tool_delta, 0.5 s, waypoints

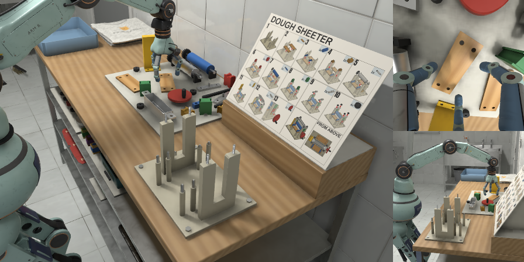R -116 603 1301, 0 100 -1, -99 -1 -17, 91, tips 0 -53 147, 46 27 147, -46 27 147. Base. Camera 660, 1 56 83, 100 -2 0

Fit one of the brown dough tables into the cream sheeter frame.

R498500536500499500501t500501500i500500500m500500500 B500500500
